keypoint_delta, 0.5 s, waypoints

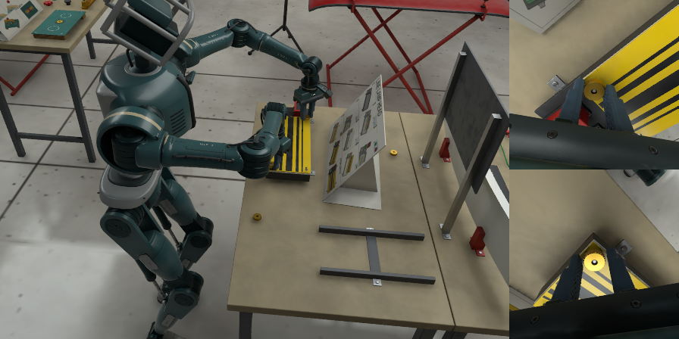R 88 1023 1209, -1 100 0, -77 -1 64, 32. L 233 1021 1499, 1 100 -1, -84 0 -54, 26. Base. Camera 1092, 2 66 75, 100 -3 0

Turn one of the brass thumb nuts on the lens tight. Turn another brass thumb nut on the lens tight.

R500500501448500495552501504 L501501501505501548496500451 B500500500
